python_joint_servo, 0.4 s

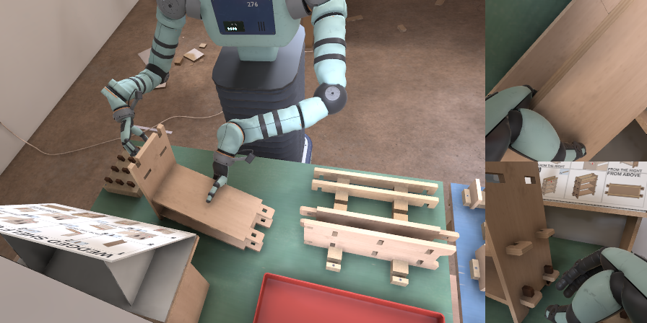R joints 13 29 10 114 78 -82 53, 490 -257 940, 14 65 -74, 99 -12 8, 19, tips 12 23 105, 18 55 105, 3 56 105. L joints 62 24 -67 83 26 -63 -79, 627 -10 916, 98 -17 5, -2 23 97, 14, tips 12 -25 105, 16 -52 106, 3 -52 106. Torso joints 266. Base. Camera 991 297 1692, -53 -26 -81, -23 96 -15
right.servo_j([0.222, 0.501, 0.179, 1.991, 1.355, -1.429, 0.931])
right.gripper.move(0.019)
right.move_thumb(0.012, 0.023, 0.105)
right.move_index(0.018, 0.055, 0.105)
right.move_middle(0.003, 0.056, 0.105)
left.servo_j([1.081, 0.414, -1.161, 1.451, 0.449, -1.105, -1.381])
left.gripper.move(0.014)
left.move_thumb(0.012, -0.025, 0.105)
left.move_index(0.016, -0.052, 0.106)
left.move_middle(0.003, -0.052, 0.106)
torso.move(0.266)
base.move(0.000, 0.000, 0.000)

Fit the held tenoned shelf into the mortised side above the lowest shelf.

right.servo_j([0.247, 0.584, 0.264, 1.634, 1.670, -1.438, 0.584])
right.move_thumb(0.013, 0.024, 0.104)
right.move_index(0.017, 0.055, 0.105)
left.servo_j([0.961, 0.471, -1.134, 1.700, 0.421, -1.288, -1.315])
left.gripper.move(0.024)
left.move_thumb(0.013, -0.023, 0.105)
left.move_index(0.018, -0.058, 0.105)
left.move_middle(0.003, -0.058, 0.106)
